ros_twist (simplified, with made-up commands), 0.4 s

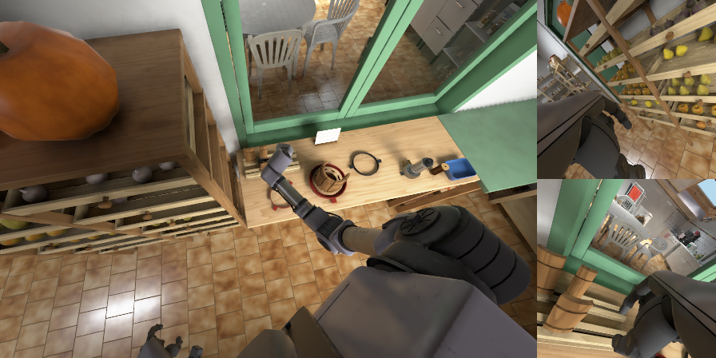R 488 -366 213, -1 -6 -100, 63 -78 4, 16, tips 15 24 124, 22 68 126, 5 44 74, -11 40 66, -27 38 59. L 230 349 319, 16 8 -98, -89 -42 -17, 34, tips 15 -12 124, 23 -80 125, 5 -43 74, -11 -40 66, -27 -38 60. Base. Head -41 68. Camera 203 -38 1011, 28 -25 -93, -66 -75 0

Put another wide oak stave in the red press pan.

right_twist: {linear: {x: 0.135, y: 0.075, z: -0.034}, angular: {x: 0.07, y: -0.05, z: 0.00}}
right_gripper: {position: 0.016}
right_thumb: {thumb_x: 0.000, thumb_y: 0.000, thumb_z: 0.000}
right_index: {index_x: 0.000, index_y: 0.000, index_z: 0.000}
right_middle: {middle_x: 0.000, middle_y: 0.000, middle_z: 0.000}
right_ring: {ring_x: 0.000, ring_y: 0.000, ring_z: 0.000}
right_little: {little_x: 0.000, little_y: 0.000, little_z: 0.000}
left_twist: {linear: {x: 0.000, y: 0.000, z: 0.000}, angular: {x: 0.00, y: 0.00, z: 0.00}}
left_gripper: {position: 0.034}
left_thumb: {thumb_x: 0.000, thumb_y: 0.000, thumb_z: 0.000}
left_index: {index_x: 0.000, index_y: 0.000, index_z: 0.000}
left_middle: {middle_x: 0.000, middle_y: 0.000, middle_z: 0.000}
left_ring: {ring_x: 0.000, ring_y: 0.000, ring_z: 0.000}
left_little: {little_x: 0.000, little_y: 0.000, little_z: 0.000}
cmd_vel: {linear: {x: 0.000, y: 0.000}, angular: {z: 0.000}}
head: {pan: 0.00, tilt: 0.00}
